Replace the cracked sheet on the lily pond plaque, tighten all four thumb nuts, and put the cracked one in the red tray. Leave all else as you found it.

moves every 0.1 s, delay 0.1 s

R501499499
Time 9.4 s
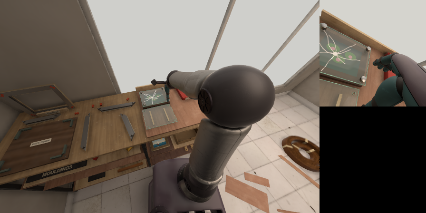C550 R513628384500600500496500600096t515488623i521606624m504606625r487607622l472604602e529531281

hold
Ri501500500r500489501l500498501
Ri502500500m501500500r500458494l502476507
Ri502500500m502500500r502437467l506446496
Rm502500500r503449447l507439468
Rr502476456l505461455
Rr501496479l501489465
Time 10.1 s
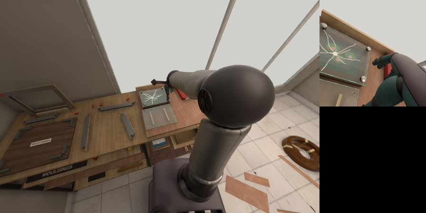C550 R513628384500600500496500600096t515488623i523605624m506606625r489543591l477550598e529531281

Rl500501484
Rr500500498l500501494
Rr500501496l501500497
Re501504497
R501498499r500500498e502509494
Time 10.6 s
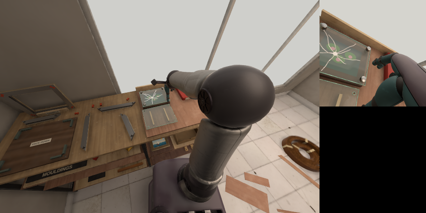C550 R513628384500600500496500600096t515488623i523606624m506606625r490539568l479539561e529531281

Rr500500499e503515492
Re504519490
Re505521489
Re504523489
R501499499e504522490
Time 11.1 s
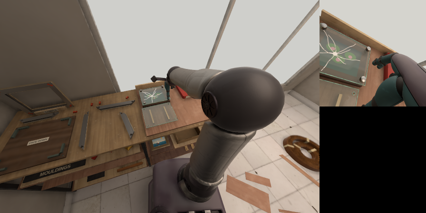C550 R513622385500600500496500600096t515488623i523606624m506606625r490540566l479539560e531531279

R501500499e503520492
Re503516494
hold
hold
hold
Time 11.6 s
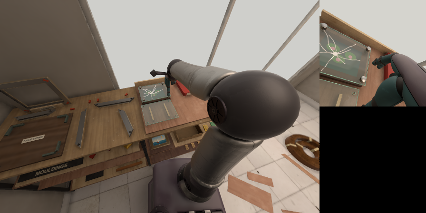C550 R513614385500600500495500600096t515488623i523606624m506606625r490540566l479539560e532530276

hold
Rt500501500i501499500m500499500
R498498499500502500500
R494496499500505500500t500504501i500496501m500495500
R488494499500509500500t500514504i499491503m500492501r500501499l500500498
R483492500500513500500t500506501i500495501m500496500r500501500l500500499
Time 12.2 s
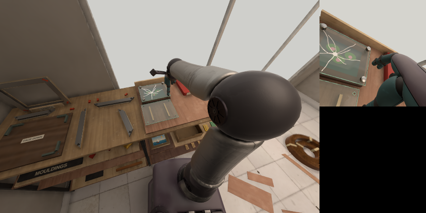C550 R513614384500600500497500600096t515489623i524604625m506605625r490540566l479539560e532530276

R479490500501516500500t500509502i500495501m500497500
R477489500501517500500t501524502i500488501m500490500r500500498l500501498
R477488500501518500500t500499499i500504498m500496500r500499500l500500501
R477488500500518500500t500498497i501502497m500496499
R477489500500518500500t500487497i501505497m500499500r500500501
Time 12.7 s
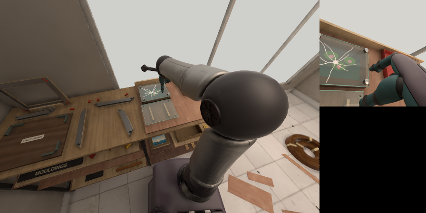C550 R505610385500600500516500599065t515511628i523588629m506593626r490540565l479539558e528531276

R477489500500517500500t500498499m500495500
R477489500500517500500t500503500
R477488500500517500500t500504500i500497500m500495500
R478489499500517500500t500503500m500495500
R477489499500517500500t500503500i500491500m500495500
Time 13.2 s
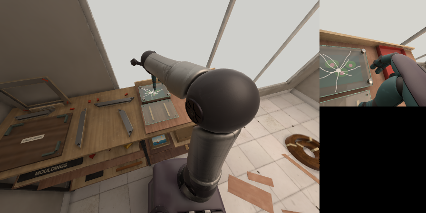C550 R496606385500600500539500592072t515503625i524592626m506589625r490540566l479539560e523532280

R477489499500517500500t500503500i500492500m500495500
R477488500500518500500t500509500i500493500m500495500
R477489500500518500500t500509500i500496500m500495500
R477489500500518500500t500510500i500496500m500495500
R478489499500517500500t500503500i500495500m500495500
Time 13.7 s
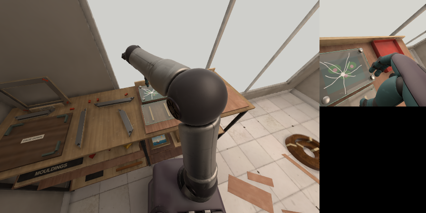C550 R487602385500600500559500581055t515511625i524582626m506581626r490540566l479539560e515535285

R477489499500517500500t500503500i500494500m500495500
R478489499500517500500t500503500i500494500m500495500
R478489500500517500500t500504500i500494500m500495500
R481490500500514500500t500505500
R486492500500511500500t500505500
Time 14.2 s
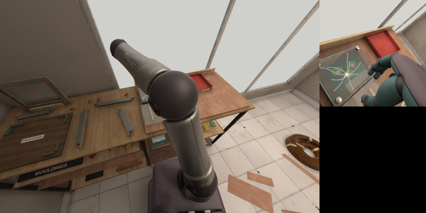C550 R478598386500600500576500565040t515518625i524573626m506573626r490540566l479539560e506539290

R492495499500507500500t500512497i499493498m500494498r500500499l500500499
Rt500502500i500500499m501499500r500500501l501500500
Ri500501500
R500499499r500500501
Rm500501500
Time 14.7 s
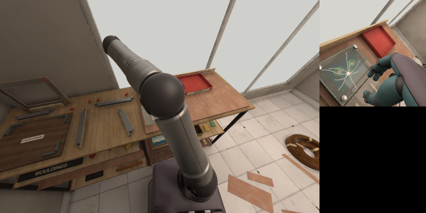C550 R474596386500600500582500557030t515524624i524570625m507570625r490540566l479539560e502543293

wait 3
R502498499
R502498498
hold
hold
R502499499
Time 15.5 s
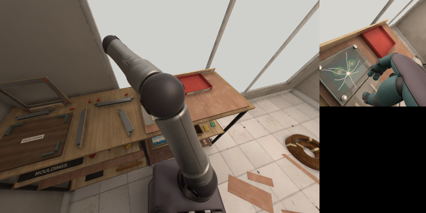C550 R474596386500600500582500557033t515523625i524571625m507571625r490540566l479539560e502542293

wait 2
R500509498500502501500
R499521497501505501500
R497541495500509500500
R496557493500512500500
R495568492500514500500
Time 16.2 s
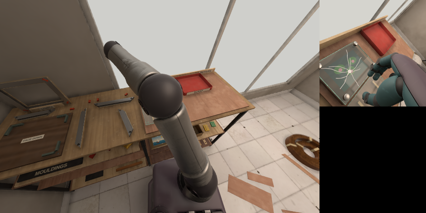C550 R473603385500600500585500553033t515523625i524571625m507571625r490540566l479539560e501543294

R495572492500515500500
R497563493500512500500
R498549495500508500500
R499530497
R500515498
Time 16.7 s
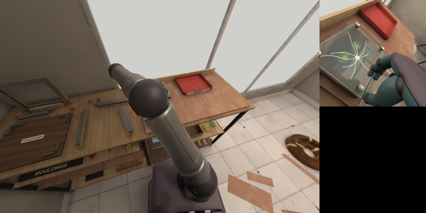C550 R472627383500600500592500539033t515523625i524571625m507571625r490540566l479539560e494549298

hold
R501502499
hold
hold
R501504499
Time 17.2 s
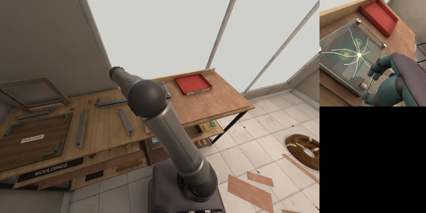C550 R471630383500600500593500538033t515523625i524571625m507571625r490540566l479539560e492550299

R501510499501501500500t500503500i500499500
R500515499t500502500m500499500
R500517500
R501515500t500508498i500496499m500496499r500500499l500500499
R501511499t500506500i500495500m500496500l499500500
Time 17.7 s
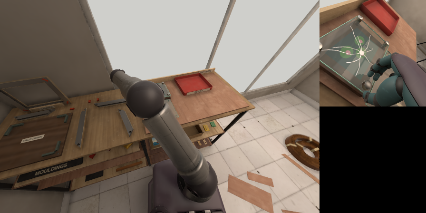C550 R471634383500600500593500537030t515525625i524570625m507570625r490540566l479539560e491552299

R501507499m500495500
R501503499500499501500t499502501i500496501m500496501
Rt499504500i500495500m500495500l501500500
R501500499500500500500t500501500i500497500m500498500l501500500
R501500499500500500500t501510497i499495498m500496498r500500499l501500499
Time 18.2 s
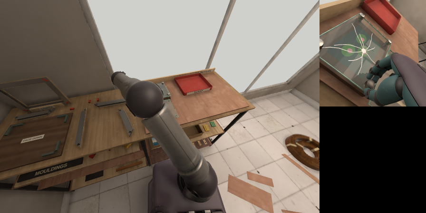C550 R471637383500600501593500538016t515532625i524563626m507563625r490540566l479539560e491552300

R501500499500499500500t502520493i499492497m499492496r500500497l500500497
R501499499500492500500t503528488i498488495m499488494l501500497
R501499499500485500500m499489495r500500497
R502499499500484500500i498487496m500489495r500500497l501501497
R502499499500486500500
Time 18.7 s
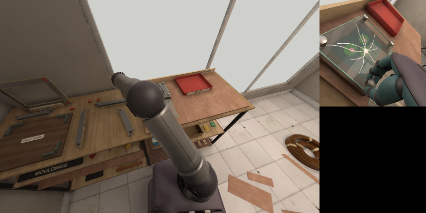C550 R471637383500600500589500545011t515535624i524561625m506561624r490540562l479539557e491551299

R502499499500485500500r500500497l500500498
R502499500500482500500t501525489r500500497l500500498
R501499499500484500500
Rt500524490i498489496m499490496r499501498l500501498
Rt500521492i498491497m499492497
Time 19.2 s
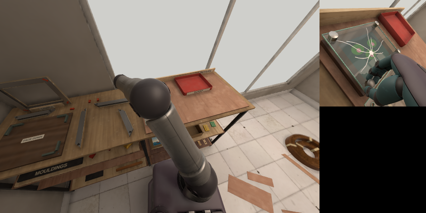C550 R471637383500600500578500563011t517535624i524560625m506560624r491540558l479540553e495547296

Rt499520492
Rm500493497r500501499l500501499
Rt499518493i498492497
R502499500500499501500t499519493i498491497r500501499
R502499500500492501500t499521492i498490496m500492496r500502499
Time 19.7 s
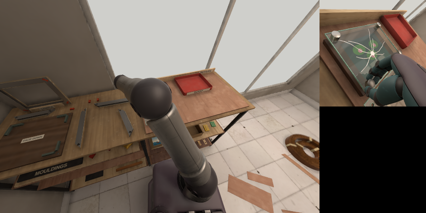C550 R471637383500600500576500565011t516535624i523561625m506560624r490541557l478541551e495547295

R502499499500482500500t500524490i498489496m500490496
R502499499500465500500
R502499499500450500500t500525490
R503499499500438500500m500490495
R502499499501434500500
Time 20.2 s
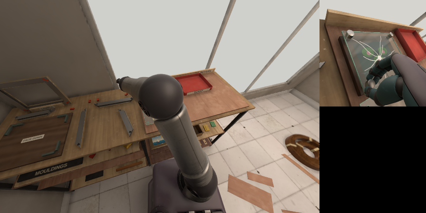C550 R471637383500600500548501588011t516534624i523560625m506560625r490543556l478541551e501543293

R502499499501437500500
R502500499501443500500t499524490m500491496
R502500499501449500500
R502500499501452500500
R502500499501454500500t499523491
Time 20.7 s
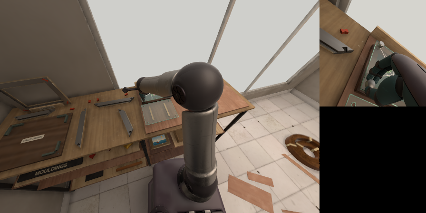C550 R471637383500600499473501596011t515534624i523560625m506560625r490543556l478541551e519537294

R502500500501455501500
R502500500500451501500
R502500500500445501500e582541556
R502499500500439501500t499522491i499491497
R502499500500434502500
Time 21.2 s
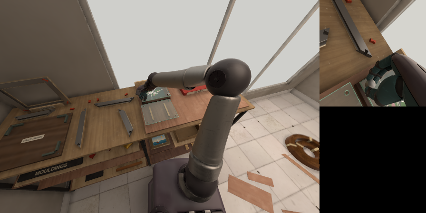C550 R471637383502600500421501561011t515534624i523560625m506560625r490543556l478541551e543542308

R502498501500431502500
R501498501500430502500t499523491i498490497
R501498501499429502500
R501499500499429501500
R501499500499437501500t499518493i499492497m500492496
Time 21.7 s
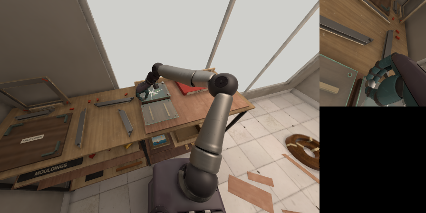C550 R471637383501600501403501477011t514535624i523560625m506561625r490543556l478541551e560566330

R501499499499449501500t499516494i499493497
R501499499499465501500t499508498i499497499m500496499
Rt501500500i499500500m500499500
R501497499500495500500t500498500i500502500m500502500
R501496499500509500500t500496500i500504500m500504500
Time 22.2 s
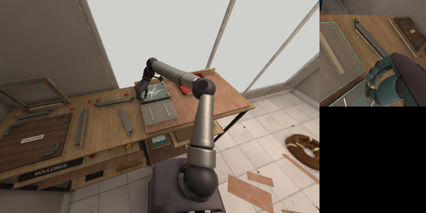C550 R471637383499600500430500429013t514533624i523561625m506562625r490543556l478541551e549580341

R501495499500528500500t500490500i500510500m500510500r500499502l500499501
R502496498500548500500t500490500i500510500r500499504l501497503
R502497498500563500500t501493500i500506500m500504500r500497505l501498505
R502498498500572501500i500501500r500499506
R501499498500576501500l500500502
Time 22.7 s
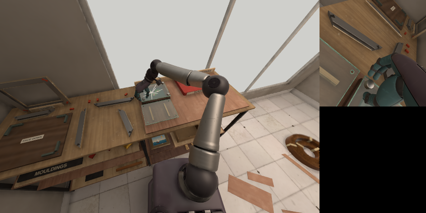C550 R471636383501600501405501469034t515523624i524572625m506571625r490541560l479539555e557572335

R501500498500578501500r500501503l500500502
R501500498500573501500r500500502
R502499498501565502500r500500502l500500502
R502498499502557502500l500500502
R502497500502552502500r500499501e435466450
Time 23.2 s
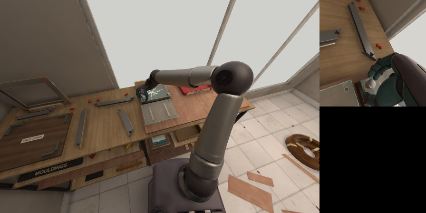C550 R471636382501600499419502559033t515522624i524571625m506571625r490541565l478539558e550546313

R501496500502549501500
R501496500501547501500e440485462
R500495499501547500500e443492468
R500496500501551500500
R500496500502557500500
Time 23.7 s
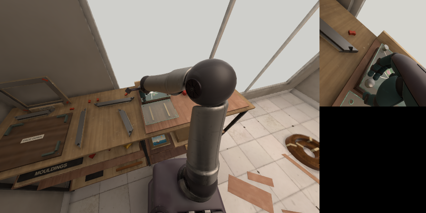C550 R472636382500600498471502596033t515522624i524571625m506571625r490540566l478539559e527537297

R500496501502564499500
R500496501502570499500
R500497501502575499500
R500499500501577498500t500501500m500499500
R499501498501569498500t500511500i500489500m500489500
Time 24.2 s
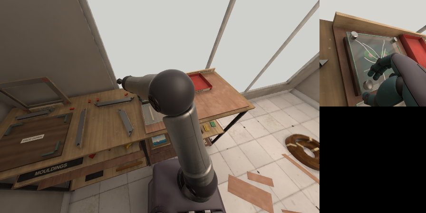C550 R472636383498600500554501584033t515522624i523571625m506571625r490540566l478539559e507540294

R499503497500554498500
R499503496500536499500t500503500i500499500m500498500
Rt501511497i499497499m500496498r500501498l501500499
R501501498499509500500t502520493i499493497m499492496r500500497l501500497
Rt503527489i498486495m499486494
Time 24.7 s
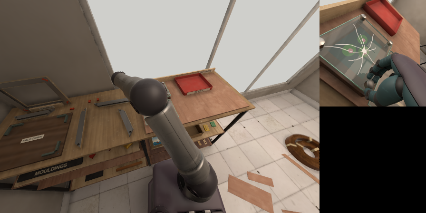C550 R471637383500600501592500539015t515532624i523563625m506561625r490540565l479539559e493551300

Rr500500497l501500497
Rm500490496r500500497l501501497
hold
R502499500500495500500r500500497l500500498
R502499500500487500500l500500498
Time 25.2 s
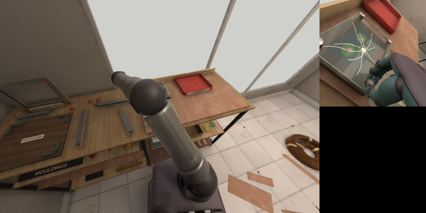C550 R471637383500600500593500538011t516534623i523561624m506559624r491540560l480540554e493552301

R502499500500470500500r499501497
R502499500500451500500
R502499499501436500500t502524490l500501499
R502499499501427500500
R502499499501425500500i499490497r500501499l500501499
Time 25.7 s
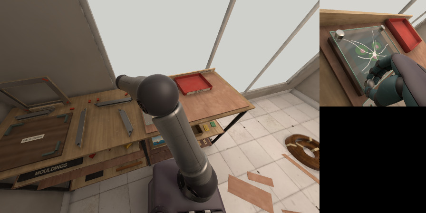C550 R471637383499600500564501577011t516534623i523561624m506559624r490541557l479540552e499545296

R502499498501427500500
R502500498501432500500
R501499498501440500500i498489496r500501499l500501499
R501499499502447500500
R501499499502452500500
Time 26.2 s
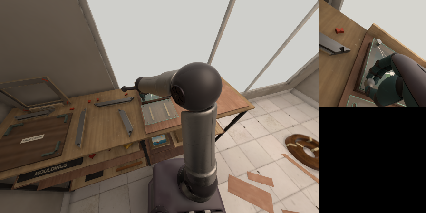C550 R471637383500600498480502598010t516535623i524562625m506559624r490542556l478542551e519537294

R501500499502453501500
R501500499501452501500
R501499499500451501500e576531548
R501499498500446501500t501522491r500501500
R501498498500438502500
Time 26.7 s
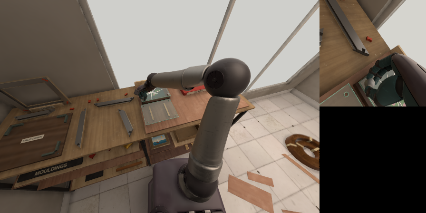C550 R471637383502600500427501568010t516535623i524561624m506559624r490542556l478542551e541541307

R501498499500430502500
R501498499500424502500
R501498499500422502500
R501498499500421502500
R502498499499430502500
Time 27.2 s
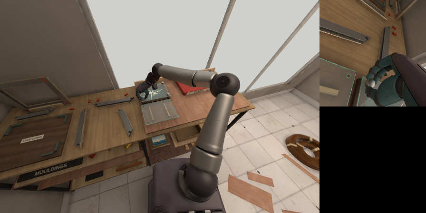C550 R471637383501600501401502483010t515535623i524561624m506560625r490543556l478542550e561566329

R501499499499444501500
R501499499499461501500t501511496i499494498m500494497
Rt500499500i500499500m500499500
R502497499500493500500t500498500i500502500m500502500
R502496499500508500500t500497500i500504500m500504500
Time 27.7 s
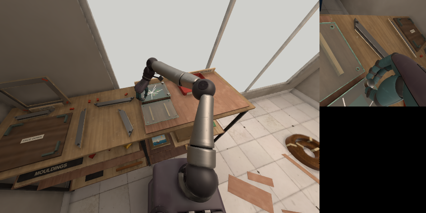C550 R471637383499600500430500429013t515533623i524562625m506560625r490543556l478542550e550581341

R502495499500526500500t500492500i500509500m500510500r500499502l500499501
R502496498500546500500t500491501i500509500m500511500r500500504l501498505e538472477
R501496498500562500500i500504500m500507500r500499503l500499504
R501498498500572500500i500501501r500498506l501498504
R501498498500576501500m500499501l500499504
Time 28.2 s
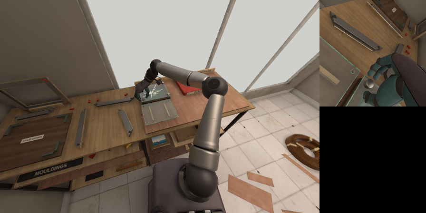C550 R471635383501600500405501467033t515524624i524571625m506572625r490542560l478540554e558574336

R501500497500578501500m500499500r499500503l501499504
R502500498501574502500m500499500r500500502l500500503
R502500498501566502500r500500502
R502499499502559502500
R502497500502553501500
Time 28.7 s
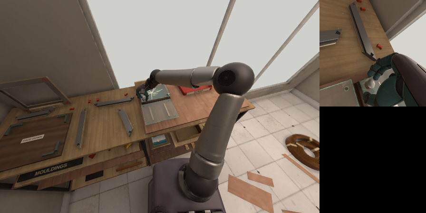C550 R471636382501600499419502558033t514523624i524571626m506571625r490541565l478539559e553548314

R501495500502550501500r500500501e430472452
R501494500502548501500e436483459
R502495501502548501500i498498499
R502495501501552501500
R500496500501557500500
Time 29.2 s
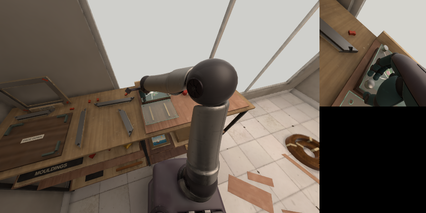C550 R472636382500600499471501596032t514523624i524571625m506571625r490541566l478539559e527537297

R499496500502564500500
R499497500502570499500i500501500
R500498500502575499500
R500499500501577499500m500499500
R499501498500569499500t501511500i500489500m500489500
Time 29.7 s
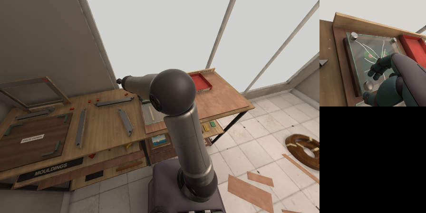C550 R472635383499600500554501584033t514523624i523571625m506571625r490541566l478539559e507540294

R499504497500555499500
R499504496499536499500t500502500i500498500m500499500
R500503497499520499500t501506498i500500499m500499498r500500499l501500499
Rt501515495i499496498m500494497r500500497l501500498
Rt503528490i498486496m499486495l501500497
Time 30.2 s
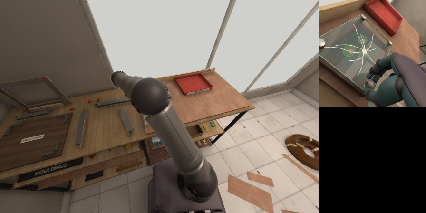C550 R471636383500600501592500539017t516532623i523564625m506563624r490541565l479539559e494551301

Rt502525490r500500497
Ri499490497r500500497l501500497
Ri499490497m500488495r500500497
R502500499500495500500r500500497l500500498
R502500499500487500500r500500497l500500498
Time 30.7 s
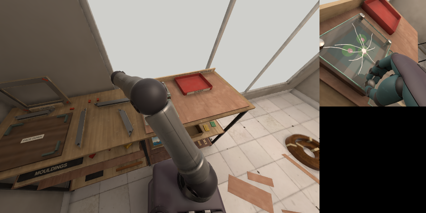C550 R471636383500600500593500538010t516535623i524560625m505561624r490540561l480539555e493552302

R502500499500470500500e519481488
R503500499500452500500
R503500499500436500500i498490496r499501498l500501499
R503500499500427500500
R502500499501425500500
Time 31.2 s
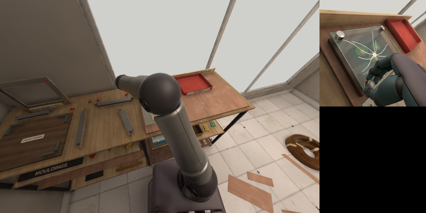C550 R471636383500600500563500577010t516534623i524559624m505560624r490541558l479540552e501545297

R502500499501428500500i498492497m500490495r500501499l500501499
R502500498501433500500
R502500499501440500500
R502500499501446501500t499524490r500501499l500501499
R502501500502450501500
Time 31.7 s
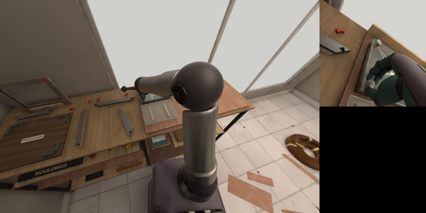C550 R471637383500600498480502598010t518535623i523560624m505560624r490542557l478541551e520537295

R502501500502451501500
R502500500501451501500e575525545
R502500501501450501500
R501499501500444501500
R501499501500436502500t498523491r500501500
